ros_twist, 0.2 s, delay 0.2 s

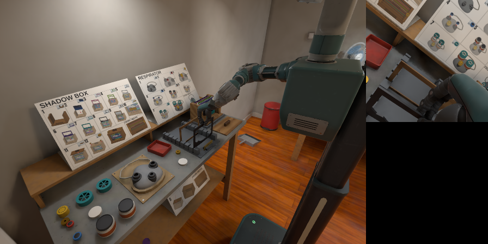R 449 39 989, 5 0 -100, 100 -4 5, 0, tips 15 38 124, 24 52 125, 7 52 125, -10 41 58, -21 40 52. Base. Camera 24 702 1447, 56 -66 -50, -77 -63 -4

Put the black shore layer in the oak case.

twist: {linear: {x: 0.001, y: -0.005, z: 0.233}, angular: {x: 0.01, y: -0.01, z: 0.02}}
gripper: {position: 0.000}
thumb: {thumb_x: 0.000, thumb_y: 0.000, thumb_z: 0.000}
index: {index_x: 0.000, index_y: 0.000, index_z: 0.000}
middle: {middle_x: 0.000, middle_y: 0.000, middle_z: 0.000}
ring: {ring_x: 0.000, ring_y: 0.000, ring_z: 0.000}
little: {little_x: -0.003, little_y: 0.006, little_z: -0.003}
cmd_vel: {linear: {x: 0.000, y: 0.000}, angular: {z: 0.00}}
